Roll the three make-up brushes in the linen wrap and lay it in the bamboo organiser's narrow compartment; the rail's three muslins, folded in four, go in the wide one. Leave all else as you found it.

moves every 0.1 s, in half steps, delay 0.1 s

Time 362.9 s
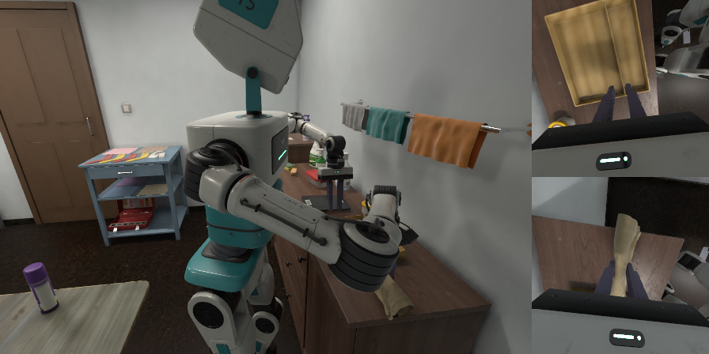C520 R587636389517599502402517488027e537562323 L570623473502598483401500487026e534545550

R522502502501500488500
R514504502501500492500
R502510500500500500500
R490516499499500506500
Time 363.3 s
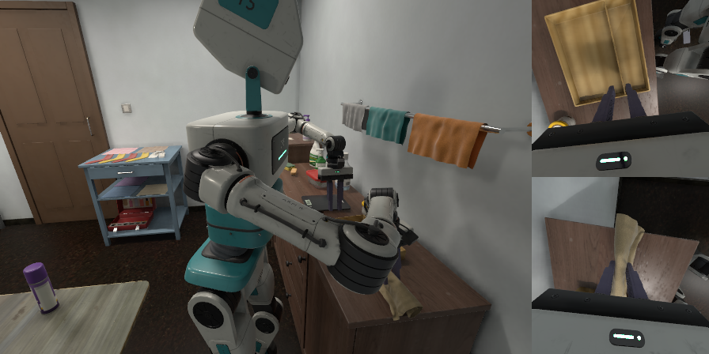C520 R590637389522597503403522488026e537563323 L570623473502598483401500487026e534545550

R482520498499500510500
R478520498499500510500
R478518498499500512500
R480516498499500512500
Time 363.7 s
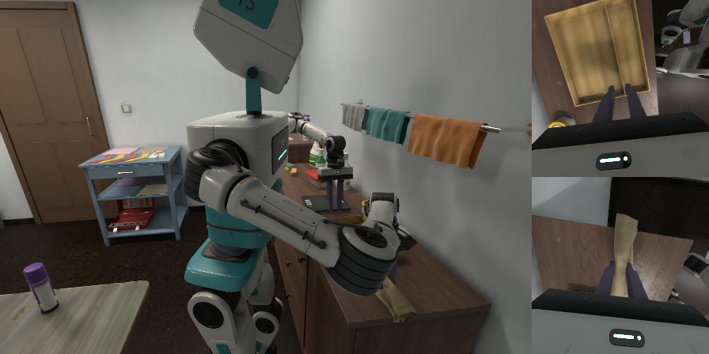C520 R585642388514599502402514488026e536565324 L570623473502598483401500487026e534545550

R480514498499500512500
R478514498499500512500
R478512496499500512500
R478510496499500512500
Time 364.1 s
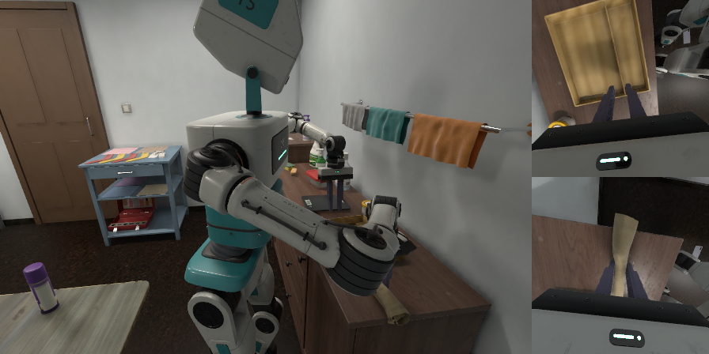C520 R581645388505600501401505488026e537566325 L570623473502598483401500487026e534545550

R472510495499500510500
R470508495499500506500
R474506495500500504500
R482504496500500502520
